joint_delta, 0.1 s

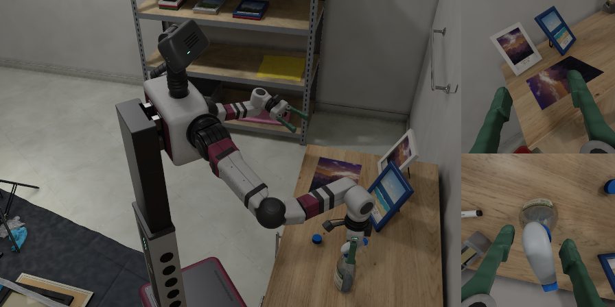R joints 6 75 87 74 -94 39, 354 -580 1040, 1 -1 -100, 64 77 0, 64. L joints 30 11 52 -88 62 -98, 575 57 1028, 42 -88 -22, -91 -41 -9, 78. Torso joints 872. Camera -368 -1284 2242, 32 69 -65, 89 -45 -3

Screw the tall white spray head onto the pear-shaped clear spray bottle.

R495556525552500517500
